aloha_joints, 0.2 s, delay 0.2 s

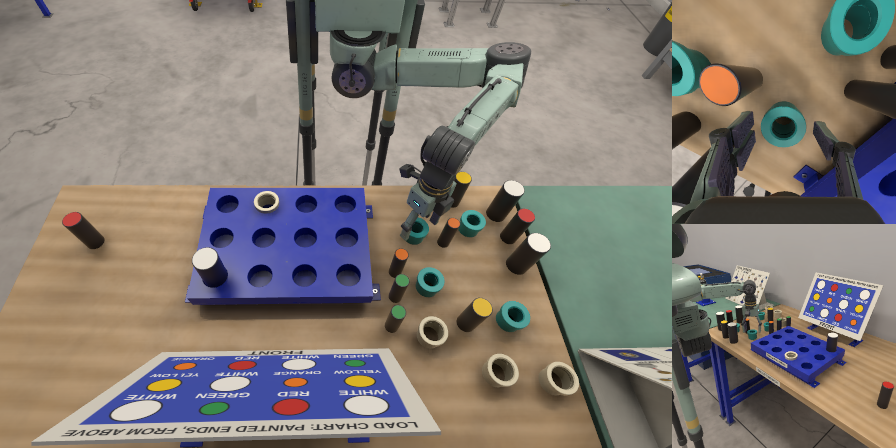R joints -80 100 79 118 -104 -94 -77, 618 142 56, 0 0 -100, 61 -79 0, 75. Torso joints 618. Base. Camera 1078 -81 770, -54 3 -84, 2 100 3
[-1.402, 1.750, 1.387, 2.062, -1.816, -1.648, -1.346, 0.62, 0.618, 0.000, 0.000, 0.000]

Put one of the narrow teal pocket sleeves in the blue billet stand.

[-1.403, 1.742, 1.404, 2.070, -1.799, -1.635, -1.350, 0.62, 0.618, 0.000, 0.000, 0.000]
